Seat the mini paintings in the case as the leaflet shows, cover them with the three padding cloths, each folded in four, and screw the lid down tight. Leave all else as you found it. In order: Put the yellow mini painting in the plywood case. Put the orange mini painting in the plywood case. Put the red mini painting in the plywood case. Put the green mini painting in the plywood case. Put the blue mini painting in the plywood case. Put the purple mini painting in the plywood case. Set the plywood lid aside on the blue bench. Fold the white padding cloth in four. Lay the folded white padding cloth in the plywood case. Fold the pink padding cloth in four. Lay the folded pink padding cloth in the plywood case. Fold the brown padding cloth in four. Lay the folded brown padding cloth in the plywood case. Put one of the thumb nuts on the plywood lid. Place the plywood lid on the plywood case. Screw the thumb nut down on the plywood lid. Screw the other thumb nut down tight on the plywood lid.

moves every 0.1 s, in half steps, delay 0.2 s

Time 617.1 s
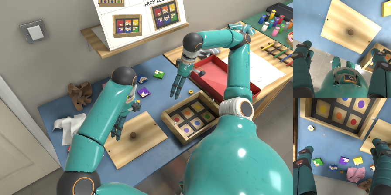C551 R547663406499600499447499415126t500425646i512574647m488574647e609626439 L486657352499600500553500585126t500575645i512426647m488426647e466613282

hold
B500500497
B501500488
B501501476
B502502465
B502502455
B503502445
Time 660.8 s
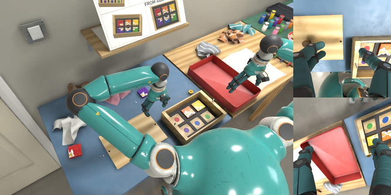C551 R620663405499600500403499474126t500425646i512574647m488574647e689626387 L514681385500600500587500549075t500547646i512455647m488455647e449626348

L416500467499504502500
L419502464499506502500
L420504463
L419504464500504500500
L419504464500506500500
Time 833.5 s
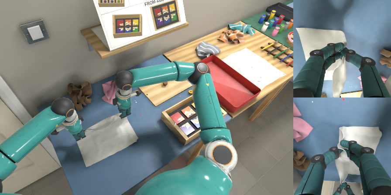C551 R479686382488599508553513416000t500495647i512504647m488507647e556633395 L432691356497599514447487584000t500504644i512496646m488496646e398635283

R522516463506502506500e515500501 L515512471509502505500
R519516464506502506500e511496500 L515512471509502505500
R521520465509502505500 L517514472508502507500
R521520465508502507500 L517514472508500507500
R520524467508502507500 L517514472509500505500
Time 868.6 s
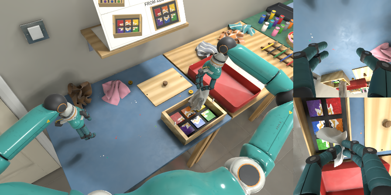C551 R573669409482598496449494586000t500491644i512507646m488507645e633629360 L444684362526594520474487596063t500541646i512460647m488461647e392636285

hold
hold
hold
hold
hold
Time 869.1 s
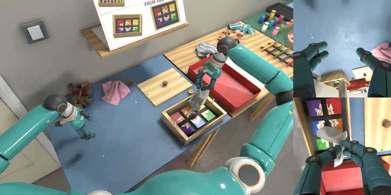C551 R573669409482598496449494586000t500491644i512507646m488507645e633629360 L444684362526594520474487596063t500541646i512460647m488461647e392636285

hold
hold
hold
hold
hold
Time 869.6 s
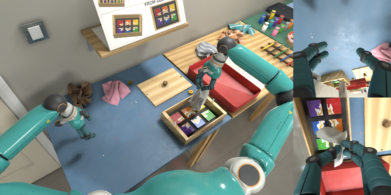C551 R573669409482598496449494586000t500491644i512507646m488507645e633629360 L444684362526594520474487596063t500541646i512460647m488461647e392636285

hold
hold
R499488502503498497500
R497474503506496496500
R491464507509496493500
R485462512512494491500
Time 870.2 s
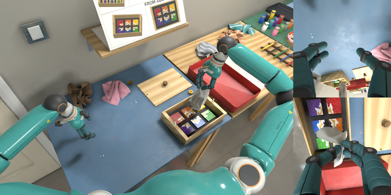C551 R573667409483599497448493585000t500491644i512507646m488507645e633629360 L444684362526594520474487596063t500541646i512460647m488461647e392636285

R477474522513492492500
R474486531513492492500e469484514
R472494537513492494500
R471498538512494496500
R469504538511494500500
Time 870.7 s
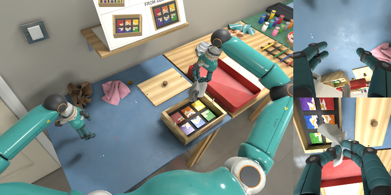C551 R568660415490599508442488581000t500491644i512507646m488507645e626625363 L444684362526594520474487596063t500541646i512460647m488461647e392636285

R471508538508494501500
R475518534508494503500
R480530525508494503500
R495536507508494503500
R509538488509494505500
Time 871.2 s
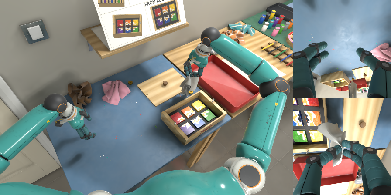C551 R560663425489598515438481576000t500491644i512507646m488507645e619625368 L443684362526594520474487596063t500541646i512460647m488461647e392636285

R517536476509496505500
R522532470509496505500e550508469
R523528466509496505500
R526524465509496505500
R526522463509496505500
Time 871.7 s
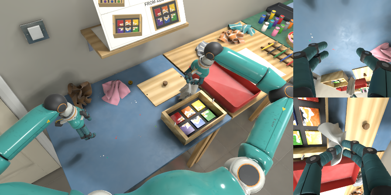C551 R563673421485596523435473571000t500491644i512507646m488507645e628629364 L444684362527594520474487596063t500541646i512460647m488461647e392637285

R526520463509496505500
R526520463509496505500
R528520463509498505500
R528516463506500506500
R526516465506500506500
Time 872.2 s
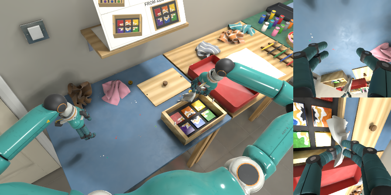C551 R570679410479593531434463566000t500491644i512507646m488507645e642633353 L444684362527594520474487596063t500541646i512460647m488461647e392637285

R522514468507500505500
R520510473507500505500
R516508478505500504500
R512506483503500503500
R507504492
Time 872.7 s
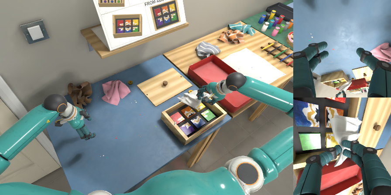C551 R576683402475589538437455563000t500491644i512507646m488507645e651636340 L444684362527594520474487596063t500541646i512460647m488461647e392637285

Ri500484492
R500500500m500485493
hold
hold
hold
R504500495
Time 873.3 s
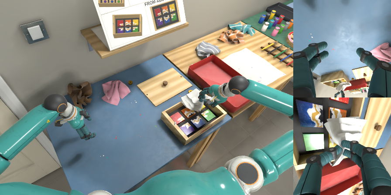C551 R578683400474588538437454563000t500492644i512506645m488507645e654637336 L444684362526594520474487596063t500541646i512460647m488461647e392637285

R509502488501500503500
R511506483501498504500
R511508481
R516510480499498504500
R516512478
R516516480499500504500
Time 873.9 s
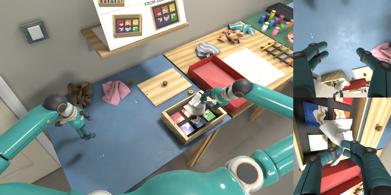C551 R580684397472588539437453562000t500492644i512506645m488507645e656637332 L444684362527594520474487596063t500541646i512460647m488461647e392637285

R513518481497500503500
R512518485495498502500
R511518487
R508516490496500501500
R505516491496500501500
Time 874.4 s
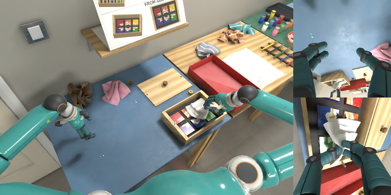C551 R583689392468588536438452562000t500492644i512506645m488507645e659639324 L444684362527594520474487596063t500541646i512460647m488461647e392637285

R506514496496500501500
R506510496
R503506497
hold
hold
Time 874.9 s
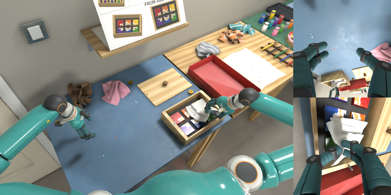C551 R585693389468589533439454564000t500492644i512506645m488507645e659639322 L444684362526594520474487596063t500541646i512460647m488461647e392637285

hold
R497500501494498494500t500517490i500487493m500488494
R497500503489498490500t500505496i500498497m500498498
R497500503486500486500t500491501i500510501m500510501
R497500503486502486500t500486502i500515502m500514502
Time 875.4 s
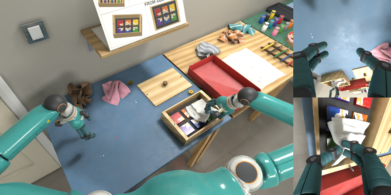C551 R585693389470591530436458565000t500492644i512506645m488507645e659639323 L444684362526594520474487596063t500541646i512460647m488461647e392637285

R497500503488500487500t500484503i500516502m500515502
R497502501491500490500t500491501i500509501m500508501
Rt500497500i500503500m500503500
R500500500498500499500
Ri500499500
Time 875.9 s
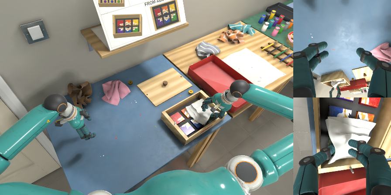C551 R585693390480596520433472569027t500477646i512522647m488522647e655637333 L444684362526594520474487596063t500541646i512460647m488461647e392637285

hold
R501500498499500497500
R503496492496500492500
R507490488494500487500
R507478488492498487500
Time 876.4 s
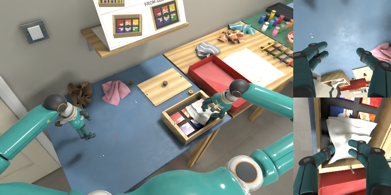C551 R585693389482597519433474569027t500477645i512521647m488521646e655637334 L444684362526594520474487596063t500541646i512460647m488461647e392637285

R503466491490496486500
R496458494493492489500
R487456495496486494500
R479456499499480496500
R472460501501478496500
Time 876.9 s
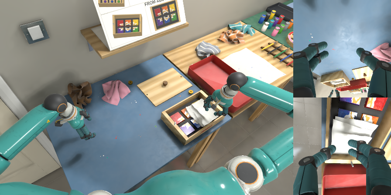C551 R586685386492599512427486567027t500477645i512521647m488521646e652636339 L444684362526594520474487596063t500541646i512460647m488461647e392637285

R467468503501478498500e477484528
R464476504501480498500e475480527
R466482507501482498500
R470486506501484498500
R475490504503488499500
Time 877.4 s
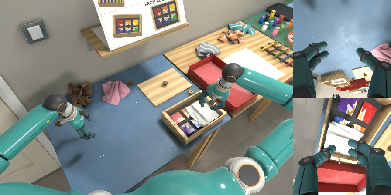C551 R577676387492599511415488551027t500477645i512521647m488521646e646632346 L444684362526594520474487596063t500541646i512460647m488461647e392636285

R480494503503490499500
R489498502500494500500
R496500501
hold
hold
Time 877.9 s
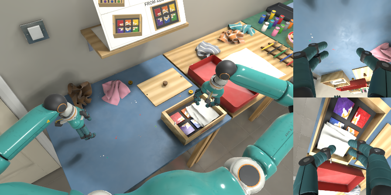C551 R572674388492599511410488543027t500477645i512521647m488521646e642630351 L444684362526594520474487596063t500541646i512460647m488461647e392636285

L504500512499492502500t500492500i500508500m500508500
L508502524499484502500t500488500i500512500m500512500
L513502535499478502500t500488500i500512500m500512500
L515504540499474502500t500488500i500512500m500512500
L518506545501472504500t500496499i500502499m500503499
L519508547501470504500t500489497i500508498m500509498
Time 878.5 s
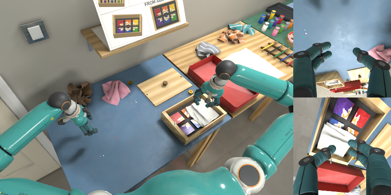C551 R572674388492599511410488543027t500477645i512521647m488521646e642630351 L445685366523595522464488593044t500531646i512469647m488471647e393636291

L520508550499468502500t500498500i500502500m500501500
L520508550499468502500t500491498i500507499m500507499
L521508548499468502500t500501501i500500501m500500501
L523508549500468500500t500496499i500503499m500503499
L522510551500468500500t500503501i500500501m500499501
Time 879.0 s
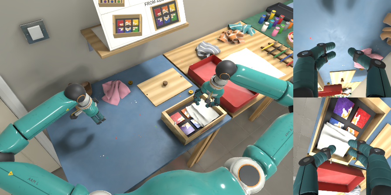C551 R572674388492599511410488543027t500477645i512521647m488521646e642630351 L450687380514596526440487579026t500521645i512478646m488479646e397637305

L522512551498468499500e530498551
L523514549498468499500t500503501e533498550
L523514549500468500500e535498549
L523514547500470500500
L522514544501472498500
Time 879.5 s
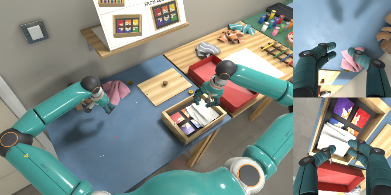C551 R572674388492599511410488543027t500477645i512521647m488521646e642630351 L456690394506596528418489557025t500521645i512479646m488479647e405637320

L518514538501474498500
L516512533500478500500
L516510527500482500500
L511506521500486500500
L506504513
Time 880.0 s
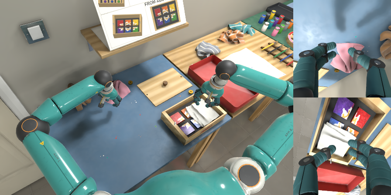C551 R572674388492599511410488543027t500477645i512521647m488521646e642630351 L461693405499596528406490534026t500522645i512479647m488479647e415638331

hold
hold
hold
L507504505498500499500t500499500i500501500m500502500
L513508511496502499500t500491497i500507498m500508498
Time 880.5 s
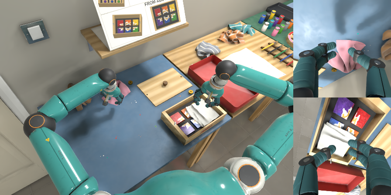C551 R572674388492599511410488543027t500477645i512521647m488521646e642630351 L463694408498596528405490528026t500522645i512479647m488479647e418638334

L515512516494504500500t500498500i500502500m500502500
L517514519491504501500t500490497i500508498m500508498
L515520523487504502500t500502502i500500501m500499501
L510526525483504500500t500496499i500504499m500504499
L501528522479504499500t500504502i500498501m500497501
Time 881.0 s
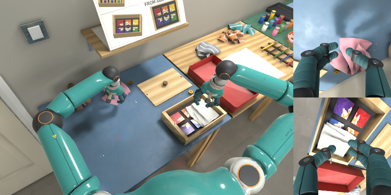C551 R572674388492599511410488543027t500477645i512521647m488521646e642630351 L467697412498598522405491531013t500515643i512484645m488485646e422640339

L493526514478504501500i500498501
L486520510483504500500
L485516507487504500500
L485510505490502498500
L487506506494500498500
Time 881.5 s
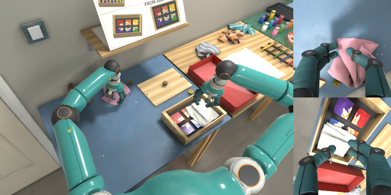C551 R572674388492599511410488543027t500477645i512521647m488521646e642630351 L465704416499600504406498535017t500518645i512483647m488483646e433645347

L492504504
hold
hold
hold
hold
L502502501496500499500
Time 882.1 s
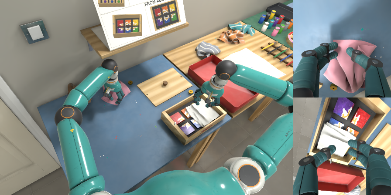C551 R572674388492599511410488543027t500477645i512521647m488521646e642630351 L463705417500600500407500536018t500518645i512483647m488483646e435647348

L503504503
L503508503497500501500
L500508500497500501500
L500510500
L500508500
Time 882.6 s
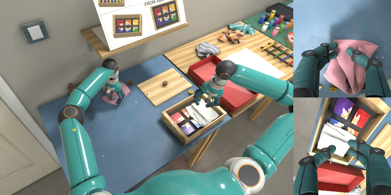C551 R572674388492599511410488543027t500477645i512521647m488521646e642630351 L464706417500600498407501536018t500518645i512483647m488483646e437648349

L500500500t500501500
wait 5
Lt500501501
L498502499
L498504499
L500506500
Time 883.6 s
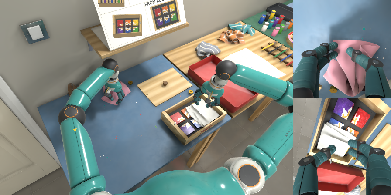C551 R572674388492599511410488543027t500477645i512521647m488521646e642630351 L464707417500600497407501536018t500518645i512483647m488483646e437648349

hold
L500508500
hold
Lt500502501
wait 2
Lt500503501m500499500
L501508498500500500500
L501508498499500502500
hold
L500506500
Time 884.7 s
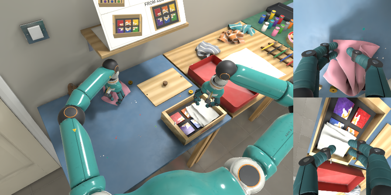C551 R572674388492599511410488543027t500477645i512521647m488521646e642630351 L463707417500600498407501536018t500518645i512483647m488483646e437648349

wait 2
Lm500499501
hold
Lt500503501
hold
L498508499t500496500i500505500m500505500
Lt500495500
Lt500495500i500505500m500505500
Lt500495500i500505500m500505500
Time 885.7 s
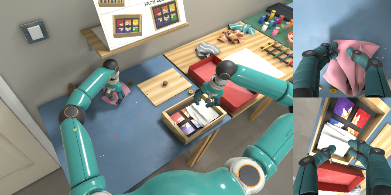C551 R572674388492599511410488543027t500477645i512521647m488521646e642630351 L463707417499600498407500536015t500517645i512485647m488485647e437648349

Lt500495500i500505500m500505500
Lt500495500i500505500m500505500
L500506500t500495500i500506500m500505500
Lt500495500i500506500m500505500
L500508500t500495500i500506500m500505500
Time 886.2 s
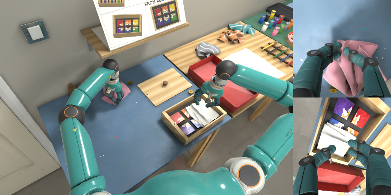C551 R572674388492599511410488543027t500477645i512521647m488521646e642630351 L463707417499600498407500536001t500510645i512492647m488491647e437648349

Lt500497500i500506500m500506500
L500508500t500499499i500506499m500507499
Lt500490496i500508496m500508497
L500508500t500481490i500515492m500514493
Lt500473484i500520488m500520489
Li500520488
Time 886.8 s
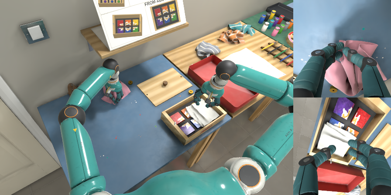C551 R572674388492599511410488543027t500477645i512521647m488521646e642630351 L463706417499600498407500536000t500509646i512496648m488495647e437648349

L500504500t500481488i500516491m500514492
L500504500
L500506500
hold
hold
L500508500
hold
hold
L500506500
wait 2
L501500498501500498500
L501494496503500499500
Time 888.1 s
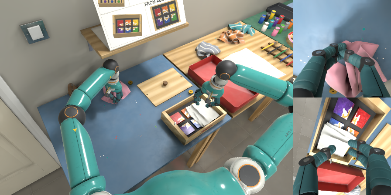C551 R572674388492599511410488543027t500477645i512521647m488521646e642630351 L463707417499600498407500536000t500501643i512501645m488501644e437648349

L501490496
L503488497503500499500
L503492499503500499500
hold
hold
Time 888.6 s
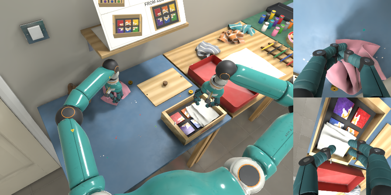C551 R572674388492599511410488543027t500477645i512521647m488521646e642630351 L464705417500600499407500536000t500500642i512503644m488501644e435647348

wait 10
L498500499500498500500t500484490m500512493
L496500499t500493495i500504496m500503497
L496502501500496500500t500512501i500488501m500487501
L496502501500496500500t500523503i500473502m500476502
L496502501500496500500m500479503
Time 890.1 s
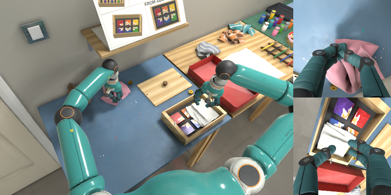C551 R572674388492599511410488543027t500477645i512521647m488521646e642630351 L463705417500600500406500535000t500500642i512501644m488500644e435647348

L494502500500496500500t500521503i500481502m500481502
L491502501500496500500t500510501i500491501m500491501
L491500501
L491500501
L493500502i500499500
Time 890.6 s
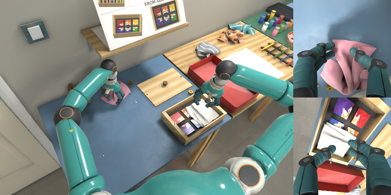C551 R572674388492599511410488543027t500477645i512521647m488521646e642630351 L462706417500600500405500531033t500526645i512476647m488475647e434647348

L492502504
L495502502
L497500501
hold
hold
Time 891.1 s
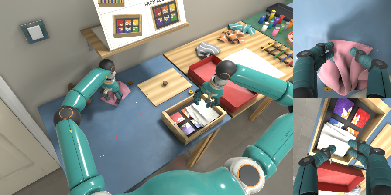C551 R572674388492599511410488543027t500477645i512521647m488521646e642630351 L460706417500600500405500531035t500527646i512474647m488475647e434648347

hold
L500502500497500501500
L500504500491500501500
L502504501490500503500
L502506501493500502500
L500506500
